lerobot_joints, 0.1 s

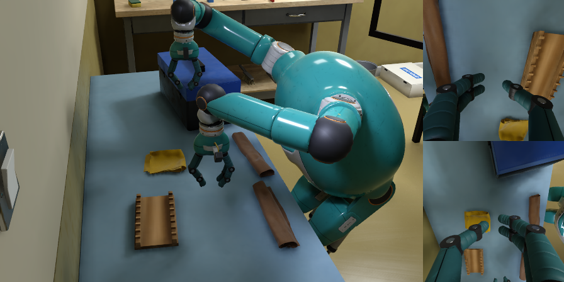R joints 139 64 -70 102 117 -104 -104, 454 -114 230, 1 0 -100, -100 2 -1, 16, tips 0 -17 145, 12 16 147, -12 16 147. L joints 135 90 -90 118 -70 88 54, 449 261 115, 0 0 -100, 100 -3 0, 30, tips 0 24 145, 12 -23 147, -12 -23 147. Torso joints 336. Base. Camera 643 1180 788, -18 -84 -51, -98 21 0
{"right_j1.pos": 138.7, "right_j2.pos": 63.7, "right_j3.pos": -70.3, "right_j4.pos": 102.3, "right_j5.pos": 117.0, "right_j6.pos": -104.3, "right_j7.pos": -104.3, "right_grip.pos": 12, "right_thumb_x.pos": 0.0, "right_thumb_y.pos": -16.8, "right_thumb_z.pos": 145.4, "right_index_x.pos": 11.5, "right_index_y.pos": 16.0, "right_index_z.pos": 146.6, "right_middle_x.pos": -11.5, "right_middle_y.pos": 16.1, "right_middle_z.pos": 146.9, "left_j1.pos": 135.1, "left_j2.pos": 90.1, "left_j3.pos": -90.0, "left_j4.pos": 118.4, "left_j5.pos": -70.2, "left_j6.pos": 88.4, "left_j7.pos": 54.1, "left_grip.pos": 24, "left_thumb_x.pos": 0.0, "left_thumb_y.pos": 24.2, "left_thumb_z.pos": 145.4, "left_index_x.pos": 11.5, "left_index_y.pos": -23.2, "left_index_z.pos": 147.0, "left_middle_x.pos": -11.5, "left_middle_y.pos": -22.7, "left_middle_z.pos": 146.9, "t1.pos": 336.3, "forward.pos": 0.0, "left.pos": 0.0, "turn_left.pos": 0.0}

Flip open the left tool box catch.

{"right_j1.pos": 143.2, "right_j2.pos": 70.3, "right_j3.pos": -72.3, "right_j4.pos": 104.5, "right_j5.pos": 121.7, "right_j6.pos": -106.4, "right_j7.pos": -106.8, "right_grip.pos": 13, "right_thumb_x.pos": 0.0, "right_thumb_y.pos": -16.6, "right_thumb_z.pos": 145.5, "right_index_x.pos": 11.5, "right_index_y.pos": 16.4, "right_index_z.pos": 146.2, "right_middle_x.pos": -11.5, "right_middle_y.pos": 16.1, "right_middle_z.pos": 147.0, "left_j1.pos": 135.1, "left_j2.pos": 90.0, "left_j3.pos": -90.1, "left_j4.pos": 118.4, "left_j5.pos": -70.2, "left_j6.pos": 88.4, "left_j7.pos": 54.2, "left_grip.pos": 24, "left_thumb_x.pos": 0.0, "left_thumb_y.pos": 24.3, "left_thumb_z.pos": 145.4, "left_index_x.pos": 11.5, "left_index_y.pos": -22.6, "left_index_z.pos": 146.9, "left_middle_x.pos": -11.5, "left_middle_y.pos": -22.3, "left_middle_z.pos": 146.8, "t1.pos": 336.9, "forward.pos": 0.0, "left.pos": 0.0, "turn_left.pos": 0.0}
